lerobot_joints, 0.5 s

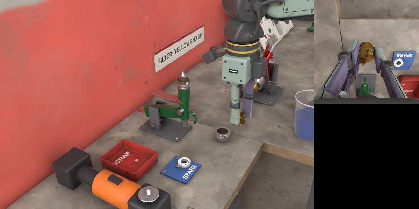R joints 49 108 -78 115 -69 93 50, 641 82 117, 0 0 -100, -31 95 0, 25. Torso joints 578. Camera 263 567 498, 71 -49 -50, -61 -79 -8
{"j1.pos": 49.4, "j2.pos": 107.9, "j3.pos": -78.4, "j4.pos": 114.5, "j5.pos": -68.9, "j6.pos": 92.9, "j7.pos": 49.6, "grip.pos": 21, "t1.pos": 577.5}

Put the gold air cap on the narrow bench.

{"j1.pos": 49.1, "j2.pos": 103.6, "j3.pos": -88.5, "j4.pos": 118.7, "j5.pos": -77.2, "j6.pos": 84.9, "j7.pos": 62.8, "grip.pos": 16, "t1.pos": 578.2}
